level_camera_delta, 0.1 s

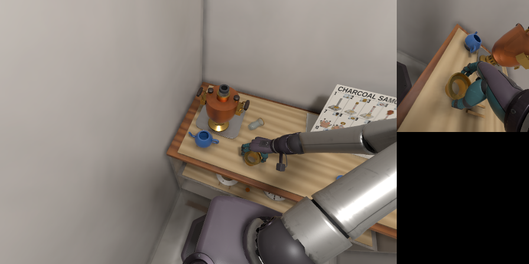R 255 792 341, 0 100 0, -89 0 45, 75, tips 15 1 125, 24 93 126, 6 89 126, -10 40 66, -21 39 59. Base. Camera 858, 0 86 51, 100 0 0

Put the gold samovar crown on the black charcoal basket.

R500500500500500500481t501522500i499490500m500493499r500500497l500500498 B500500500
